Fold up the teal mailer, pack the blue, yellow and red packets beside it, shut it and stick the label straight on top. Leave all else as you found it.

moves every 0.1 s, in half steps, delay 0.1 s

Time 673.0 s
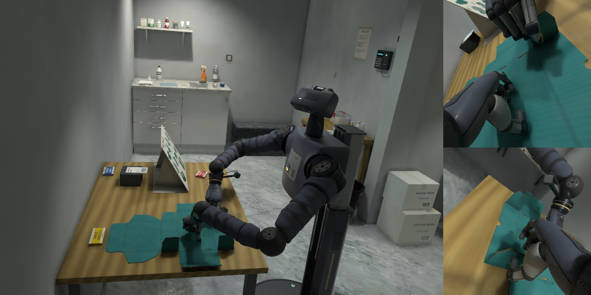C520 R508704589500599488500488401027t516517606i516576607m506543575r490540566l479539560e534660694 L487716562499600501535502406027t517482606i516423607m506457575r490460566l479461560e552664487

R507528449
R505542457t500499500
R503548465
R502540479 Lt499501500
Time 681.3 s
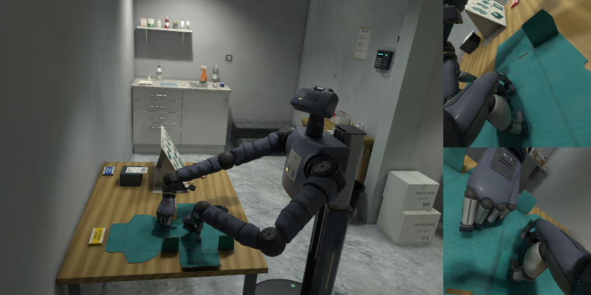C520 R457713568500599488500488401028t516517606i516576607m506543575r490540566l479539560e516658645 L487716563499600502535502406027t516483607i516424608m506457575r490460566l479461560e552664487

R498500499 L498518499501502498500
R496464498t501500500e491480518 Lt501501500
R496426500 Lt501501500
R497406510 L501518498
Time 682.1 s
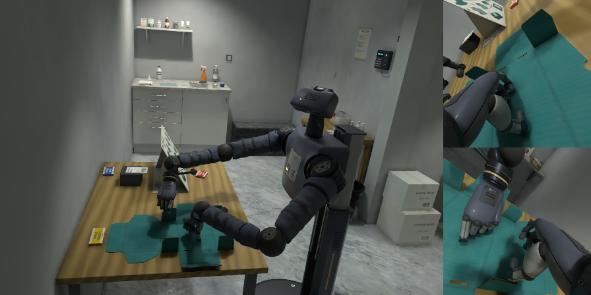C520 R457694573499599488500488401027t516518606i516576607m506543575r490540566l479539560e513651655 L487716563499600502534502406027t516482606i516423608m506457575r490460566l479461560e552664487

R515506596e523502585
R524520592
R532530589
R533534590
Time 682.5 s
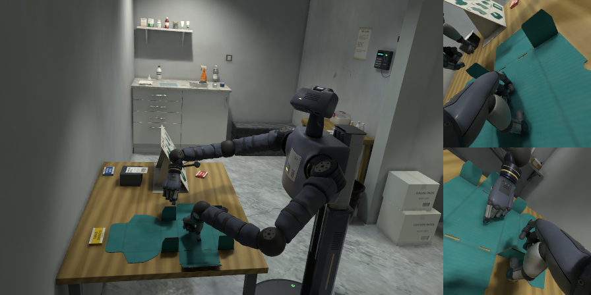C520 R460695594499599488500488401027t516518606i516576607m506543575r490540566l479539560e518653673 L487716563499600502534502406027t516482606i516423608m506457575r490460566l479461560e552664487

R533534590 Lt500502501
R534532589
R534532589
R534532589e548494564
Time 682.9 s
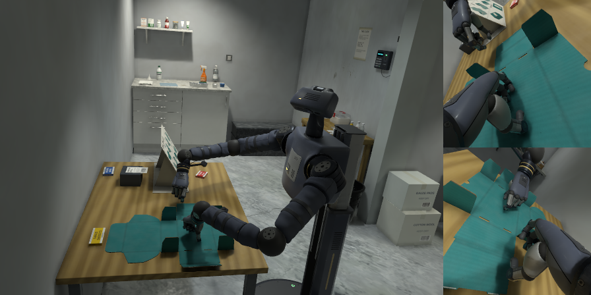C520 R468701613499599488500488401027t516518606i516576607m506543575r490540566l479539560e528656689 L487716563499600502534502406028t516483606i516423608m506457575r490460566l479461560e552664487

R528528574e541492551 Li500501500
R514516542
hold
R496504498501500498500
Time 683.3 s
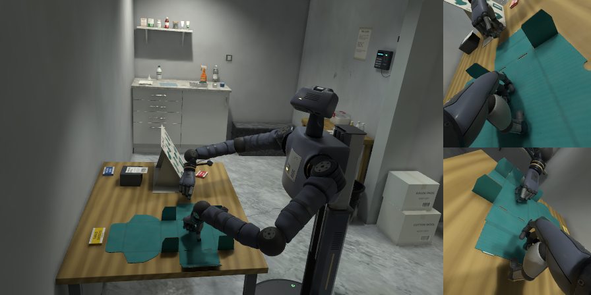C520 R474706628499599487500487401027t516518606i516576607m506543575r490540566l479539560e537655700 L487716563499600501534502406028t516483607i516424608m506457575r490460566l479461560e552664487

R496502498
R499512497 Lt501501500i500499500
R498534495 L499524497
R498552490501500498500 L499526497
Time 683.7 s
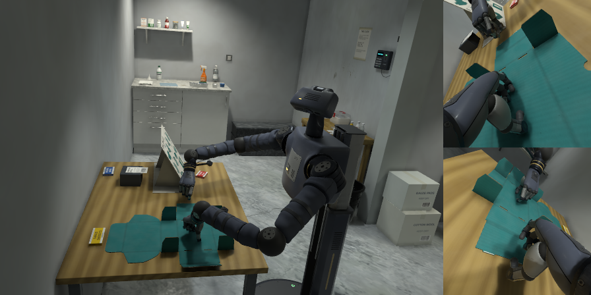C520 R474707628500599488500488401027t516518606i516576607m506543575r490540566l479539560e537655700 L487716563499600501534502406027t516483607i516424608m506457575r490460566l479461560e552664487

R498548487
R498536487
R498518483
R500506482
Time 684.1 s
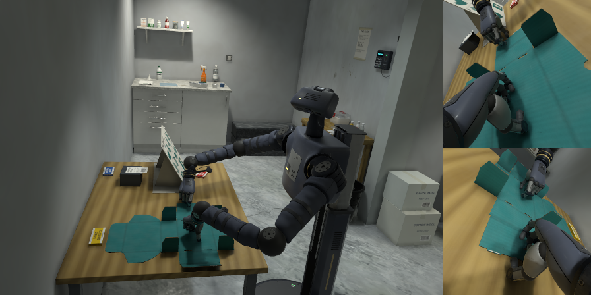C520 R474716626501599488500488401027t516518606i516576607m506543575r490540566l479539560e536659697 L487716563499600501534502406027t516482606i516424607m506457575r490460566l479461560e552664487

R500504487 Lt501502501
R499500488t500501500 Lt500502501
R499490488
R499482488 Lt500502501
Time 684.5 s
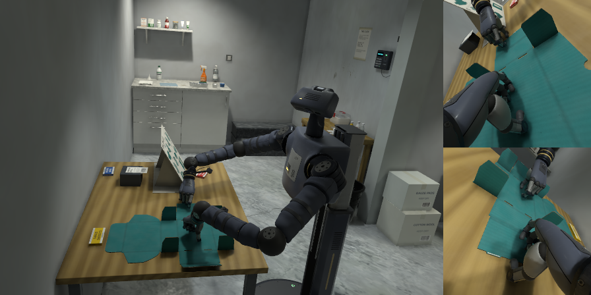C520 R475716625500599489499489401029t516516607i516576607m506543575r490540566l479539560e536659696 L487716563499600501534502406027t517483606i516424607m506457575r490460566l479461560e552664487

R499476486t501503498 L501526498
R500474484t501504498
R500474482
R501474478t501505497
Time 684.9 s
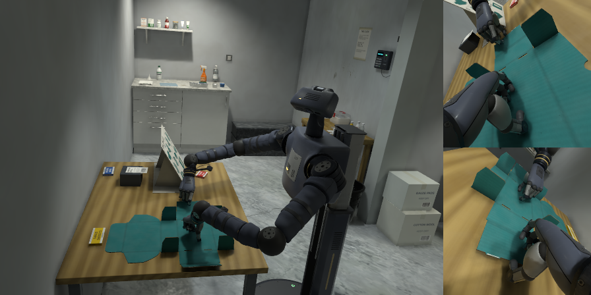C520 R475711624500599488499488401030t516515608i516576607m506543575r490540566l479539560e536658697 L487716563499600501534501406028t516483607i516424607m506457575r490460566l479461560e552664487

R502476474
R503476470t501506497
R504480466
R505482462t500505497
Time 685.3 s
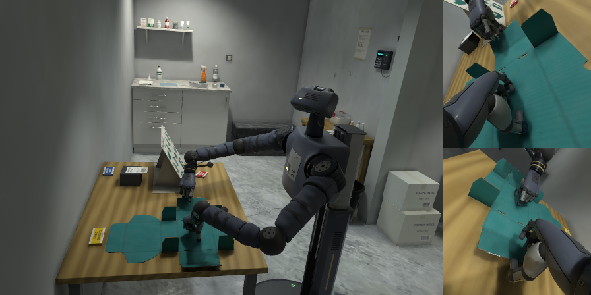C520 R475705622500599489499489401029t516516607i516576607m506543575r490540566l479539560e535656697 L487716563499600501534501406028t516483607i516424607m506457575r490460566l479461560e552664487

R504488459
R504492459t500503498e488496489 Li499500501
R504498459
R503500461t500499500
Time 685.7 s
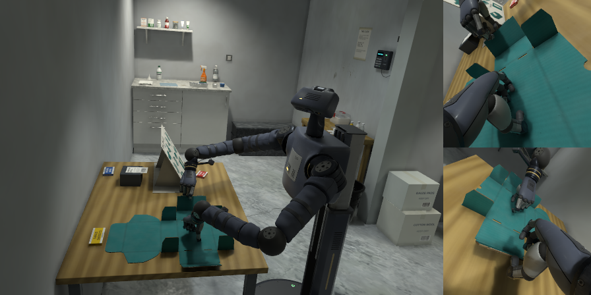C520 R476700616500599488499488401024t517521605i516576607m506543575r490540566l479539560e532655695 L487716563498600501534502406028t516483607i516423607m506457575r490460566l479461560e552664487

R504502463t499497501
R501500473t499496501
R498490495t499496501
R495476509t499496501
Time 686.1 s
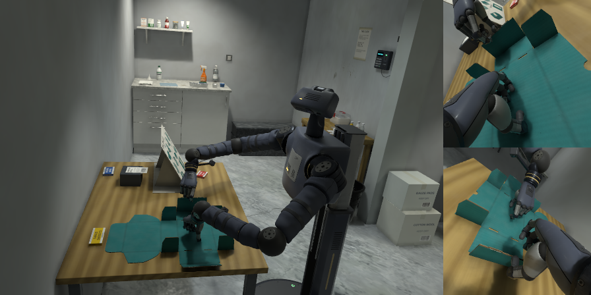C520 R477698609500599488500488401025t516520605i516576607m506543575r490540566l479539560e530655693 L487716563498600502534502406028t516483607i516423608m506457575r490460566l479461560e552664487

R494458506t500498501 Lt500502500
R507456495502500505500
R534470482504496518500
R558484476506492528500 Lt499501500
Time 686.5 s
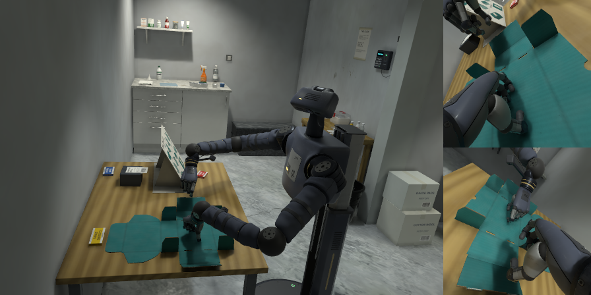C520 R478691609499599489500489401028t516517607i516576607m506543575r490540566l479539560e530652694 L487716563499600502534502406028t516483606i516424608m506457575r490460566l479461560e552664487

R569490473504490531500
R569490473504490531500e520488526
R567492472505490532500
R566492474505490532500 Li499500500
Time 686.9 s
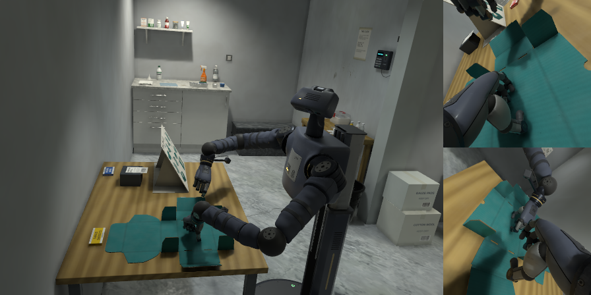C520 R491687604477597491508493401028t516517607i516576607m506543575r490540566l479539560e535650701 L487716563498600502534502406028t516483606i516424608m506457575r490460566l479461560e552664487

R568494475505490532500
R556496480504492527500 Lt500502501
R527498487501494514500
hold
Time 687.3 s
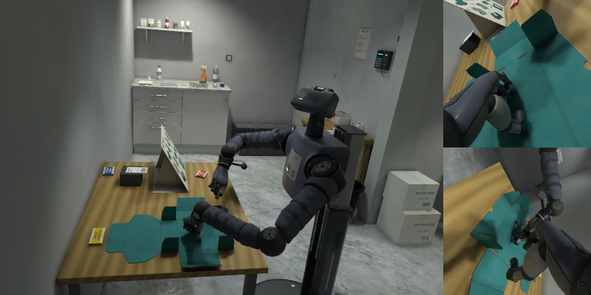C520 R505685599456589493516500401028t516517607i516576607m506543575r490540566l479539560e537650703 L487716563499600502534502406027t516482606i516423608m506457575r490460566l479461560e552664487

hold
R496502500
Ri500501501
Rt501493507i499511505m500503509r500500503
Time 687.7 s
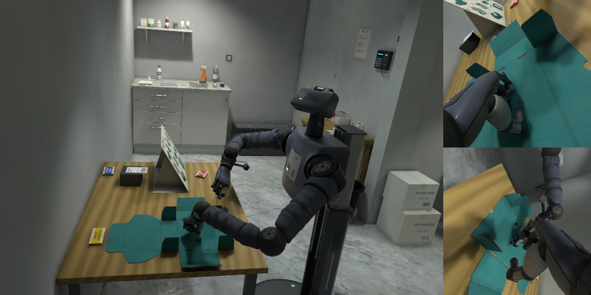C520 R506684599454589492517500401028t516517607i516576607m506543575r490540566l479539560e537651703 L487716563499600501534502406028t516483606i516423608m506457575r490460566l479461560e552664487

Rt502478513i501530507m498518529r499505523l501498509
Rt501462509i503545500m497558539r496536546l498514536 Li500501500
Rt498455493i505540494m498580524r495575540l493553543
Rt497467488i505524492m500565506r498579518l490582518
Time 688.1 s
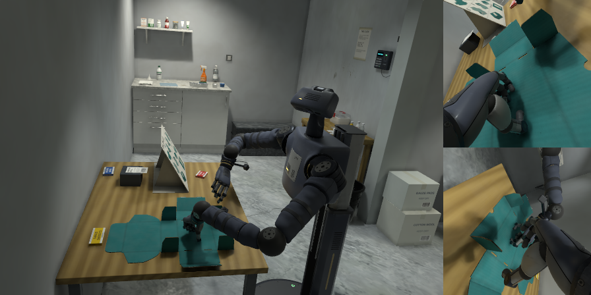C520 R506684599454589492517500401090t518489619i517613613m503576613r488555603l479541584e537651703 L487716563499600501534502406027t516483606i516424607m506457575r490460566l479461560e552664487

Ri503510496r501553496l491571492
Rt501491493m501513495r502520493l497538479
Rt501497497r501512494l500512488
R496508500t500505505i500493506m500496505r500498504l503490509 L503518499501500498500t498509506i498493507
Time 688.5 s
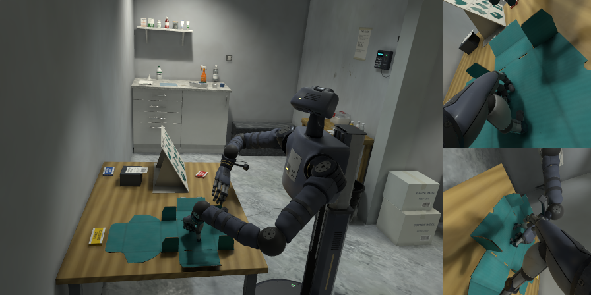C520 R506684599454589492517500401096t515464607i521630607m504628610r487624609l469622588e537651703 L487716563499600501534502406027t516483606i516424607m506457575r490460566l479461560e552664487

R496522500t500512509i500487510m500488509r500491508l502489510 L514498503t499516513i498482518
R496532500t500512509i500487510m500488510r500488509l502489510 L526478507499500497500t499525517i499474517
R497532501t500510507i500487509m500488509r500487508l501489508 L533468511t494529508i500475511
R499528502i500488508m500488508r500488507l500487508 L527474512497502496500t501516503i504486501
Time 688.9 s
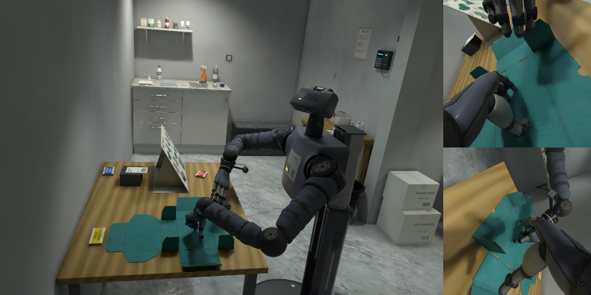C520 R505689598454589492517500401096t515475616i521618617m504618619r487617616l472609599e538652703 L490712563499600501534501406056t515502622i514405626m506457575r490460566l479461560e553663485

R499528502t500504502i500488507m500487506r500488505l500488507 L510476507t502506500i502494499
R500526500t500503501i500486505m500486503r500489503l500491505 Li500495498
R501528498t500506503i500486503m500487501r500489501l500490504
R500528500t500509504i500491501m500488500r500488500l500490503 L498504499i499498499
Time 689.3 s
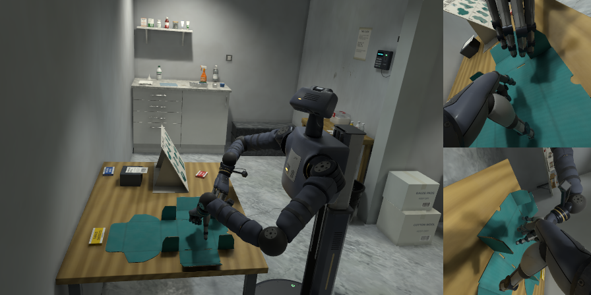C520 R505695599454589492517500401096t515481619i521602625m504602625r487602622l472595607e539654703 L493708565500600500534500406072t515513623i516396624m506457575r490460566l479461560e553661484

R500528500t500511505i500489500m500488500r500489500l500490502 L498516499t500499500
R502524501t500511503i500490500m500488500r500489500l500487500 L500528500
Rt500509502i500490500m500488500r500488500l500489500 L502532501e502504501
R500504500t500510501i500490500m500488500r500488500l500490500 L500526500e502504501
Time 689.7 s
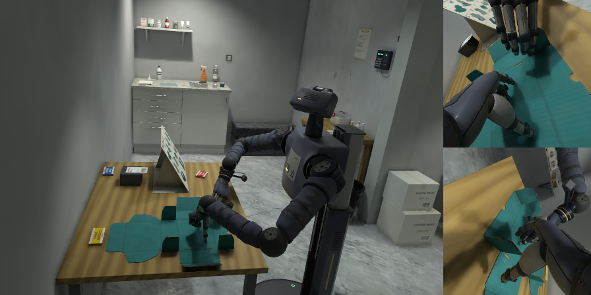C520 R505700599455589492517500401079t515493624i521588626m504587626r487588622l472580609e541657703 L493712565500600500534500406071t516512623i515394623m506457575r490460566l479461560e553663484

Rt500512500i500490500m500488500r500488500l500488500 L501516498
Rt500510500i500489500m500488500r500488500l500489500
Rt500509500i500488500m500488500r500488500l501495500 Lt500498501
Rt500510500i500487500m500489500r500488500l501497500
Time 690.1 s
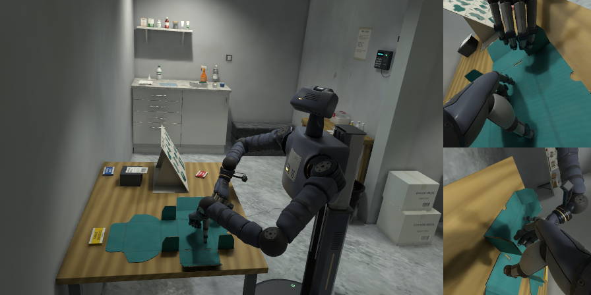C520 R505700599454589492517500401053t515506625i521575626m504572626r487573622l472566609e541657703 L493712565500600501534501406073t515514622i515395623m506457575r490460566l479461560e553662485

Rt500511500i500493500m500494500r500494500
Rt500511500i500493500m500496500r500496500 Lt499497501
R498498499t500513500
Rt500514500 Li500501500
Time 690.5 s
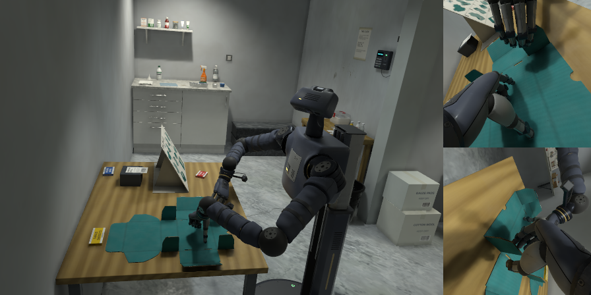C520 R505700599454589492517500401031t515518625i521565626m504563626r487564622l473565610e541657703 L493712565500600500534500406072t515513623i515395623m506457575r490460566l479461560e553662485

Rt500505499i500497499m500498499 Li500502501
Rt501514496i500493497m500496498 Lt500497501i501504501
Rt500504500i500500499m499500500 L500516496i501505502
Li501506502
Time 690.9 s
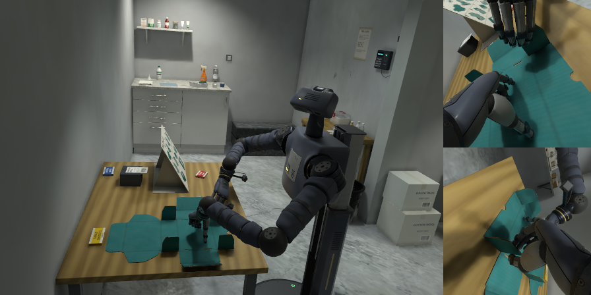C520 R505700599454589492517500401013t515532623i521558624m504560624r487563622l473565610e541657703 L492712565500600500534501406072t515513623i515395624m506457575r490460566l479461560e553662485

Rm500502501 Lt499496501i500507502
Rt499500500i500501501m500499500r500498500l500498500 Li500508502
Rt500506500i500497501m500495500r500494500l500494500 Li500508502
Rm500495500 Lt499495501i500509502
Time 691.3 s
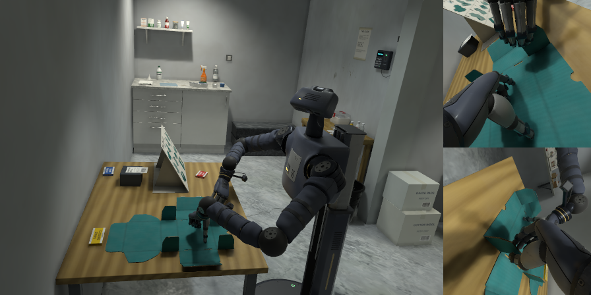C520 R505700599454589492517500401015t515532624i521562625m504561625r487562622l473564610e541657703 L492712565500600501534501406072t515514622i515396624m506457575r490460566l479461560e553662485

Ri500495500m500495500r500494500l500494500 Li500510502
Rt500505500i500494500m500495500r500494500l500494500 Lt500494502i501510503
Rt500505500i500494500m500495500r500494500l500494500 Li501511503
Rt500505500i500494500m500495500 Lt500493502i501512503
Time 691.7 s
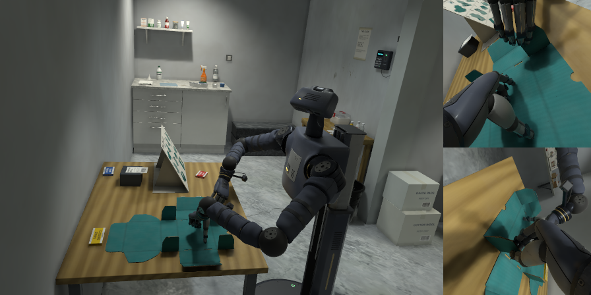C520 R505700599454589492517500401002t515538625i521556626m504555626r487555622l472556610e541657703 L492712565499600501534501406072t515514622i515397624m506457575r490460566l479461560e553663485

Rt501508497i500496498m500498499r500496500l500496500
Rt502520492i499491496m501496497 Lt500492502
R491504500503500490500t504530485i499486493m501493495
R483504498504500475500t504529485i499485493m501491495 Lt499493501
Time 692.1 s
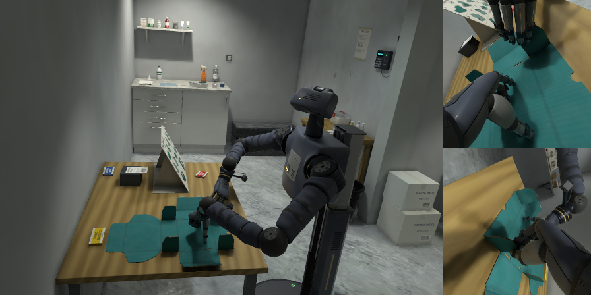C520 R505700599455589492517500401000t515541624i521554626m504554626r487550622l472551610e541657703 L492712565499600501534502406072t515514622i515398625m506457575r490460566l479461560e553663485

R475504496505502464500t504528486i499483492m500489495r500498499l500499500 Lt499494501
R473504495507502461500
R472506497509500462500
R471506496507500461500t501529486
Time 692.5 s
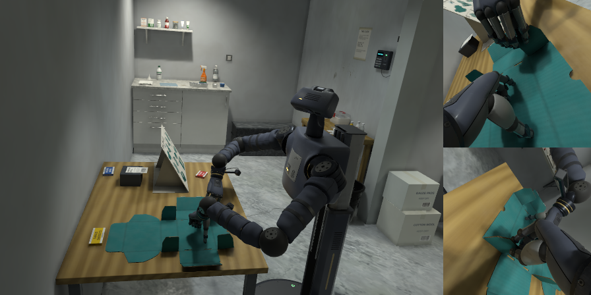C520 R502699598478597496516500401000t518541624i528553625m503554625r487548621l472550610e535655698 L493712565499600501534501406070t515513622i515398625m506457575r490460566l479461560e553662485

R471508496507500461500
R472510497507500461500
R469512495507500465500i491483492m502490495
R463516494506500472500
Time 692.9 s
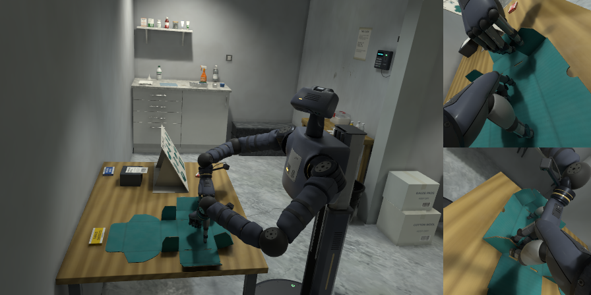C520 R499699597505600500517500401000t518541624i528552625m503553625r487548621l472550610e528655690 L493712565499600501534501406070t515513622i515398625m506457575r490460566l479461560e553663485

R458524494503500481500
R455530492504500488500i492482491
R464530495
hold
